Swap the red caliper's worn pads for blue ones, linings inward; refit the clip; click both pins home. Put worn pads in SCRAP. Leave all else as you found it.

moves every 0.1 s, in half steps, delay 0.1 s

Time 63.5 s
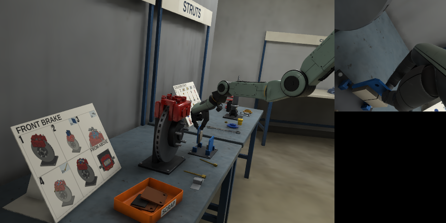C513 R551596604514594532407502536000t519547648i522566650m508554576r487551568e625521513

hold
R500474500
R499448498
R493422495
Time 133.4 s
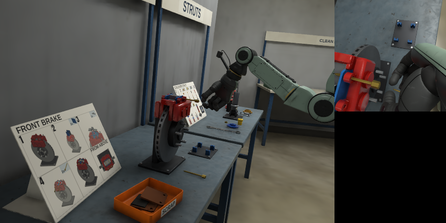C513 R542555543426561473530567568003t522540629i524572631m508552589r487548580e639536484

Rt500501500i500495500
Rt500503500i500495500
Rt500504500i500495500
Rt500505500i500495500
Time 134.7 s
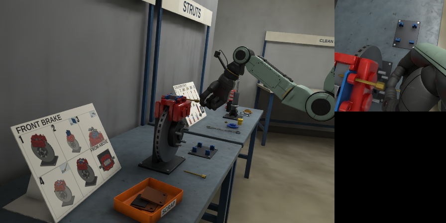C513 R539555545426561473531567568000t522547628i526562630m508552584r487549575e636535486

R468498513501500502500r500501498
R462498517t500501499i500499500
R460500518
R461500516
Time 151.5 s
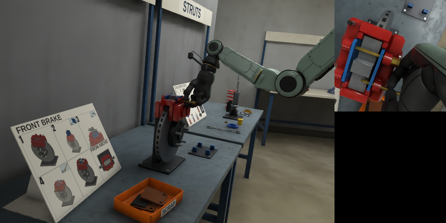C513 R523553537441551437529586542000t521543628i525565631m508553578r487551569e615521504

R498502501498500501500t501491502i498515500r500498506
Rt501492500i498516499m500497505r500499506
Ri498513499m500500507r500499506
Rt500499499i499508499m500500507r500499504
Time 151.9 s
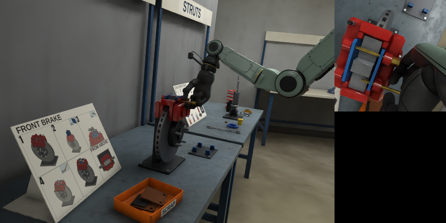C513 R523553537441551437529586542012t522534629i523579630m508551583r487549575e615521504

Rt500501500m500501505r500499503
Ri500501501
Ri500499501r500500501
Ri500498501
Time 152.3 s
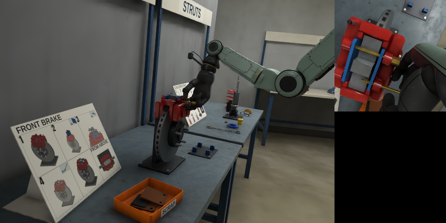C513 R523553537441551437529586542014t522534629i523583630m508552589r487548579e615521504

Ri500497501
Ri500497501
Ri500496501
hold
Ri500496500
hold
Ri500497499
R503500498506502503500
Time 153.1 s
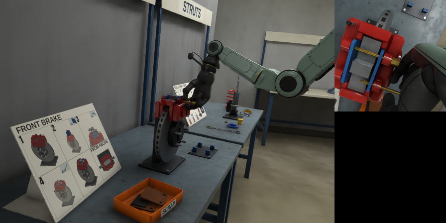C513 R523553537441551437530586541011t522535629i523578631m508552589r487548580e615521504

R510500494512504505500i500498499
R516500488514506504500i500499499
R520500486516506504500i500501500
R520502486516506504500
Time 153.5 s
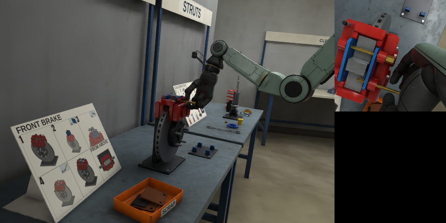C513 R526554536437555445529582549011t522535629i523577630m508552589r487548580e620526498

R520502486515508505500
R519502489515508505500
R519502489516506504500
R518502487516506504500
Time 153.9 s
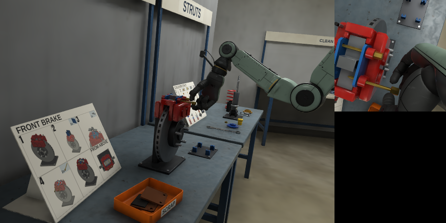C513 R530554534432559456529577557011t522535629i523578631m508552589r487548580e627531491

R520502486515508505500
R520502486514508504500
R518502487515508503500
R516502488515508505500
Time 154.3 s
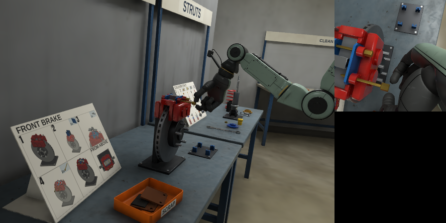C513 R535554531428561467530570564011t522535629i523578631m508552589r487548580e634535483

R516500491512506505500
R510500494508504502500
hold
R498500501500500500500
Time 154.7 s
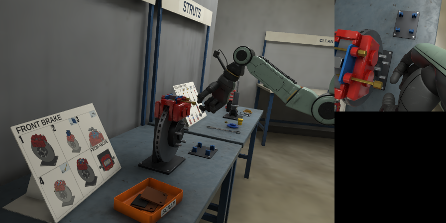C513 R537555530425561474531567568011t522535629i523578631m508552589r487548580e639537480

R498500501
Rt500501500i500498500
Rt500505500i500495500
hold
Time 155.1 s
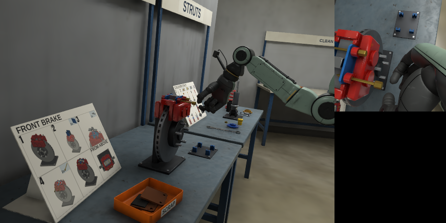C513 R537555530426561473531567568009t522536629i523576631m508552589r487548580e638537480

Ri501495500
Ri501495500
Rt500501500i501495500
Rt500501500i500495500
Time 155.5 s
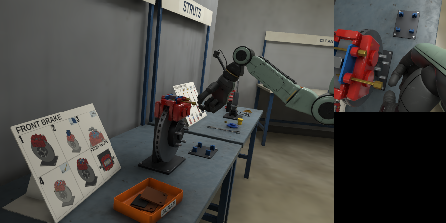C513 R537555530426561473531567568002t522540629i525569631m508552589r487548580e638537480

Rt500503500i500495500
Rt500504500i501495500
Rt500505500
Rt500505500
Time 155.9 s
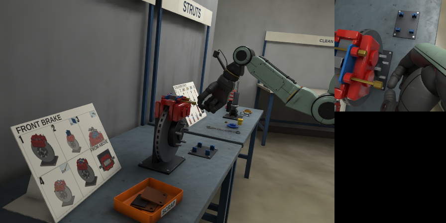C513 R537555530426561473531567568000t522544629i525563631m508552589r487548580e638537480

Rt500504500i500499500
Rt500504500
R490500503t500501499i500498499
R478500510t500503498i500496498m500500497r500500497
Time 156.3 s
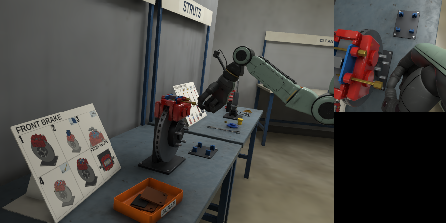C513 R536555531425561473531567568000t522547629i525563631m508552589r487548580e638536480

R473500513t500502498i500497498m500500496r500500496
R470500512m500500496
R467498514m500500497r500501497
R463498516m500500497
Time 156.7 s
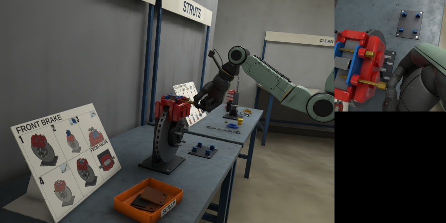C513 R531554533426561473531567568000t522547628i525562630m508552584r487549575e633535483

R462502517r500501498
R462500517t500501499i500499500
R463500516501498502500
R465498515
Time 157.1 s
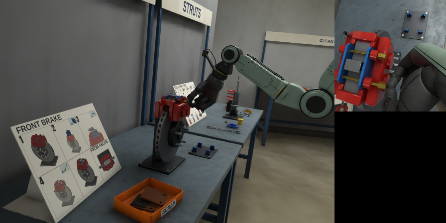C513 R525555535425561473530567568000t522547628i525562629m508552582r487550573e629533485

R474498510
hold
Ri500500501
hold
hold
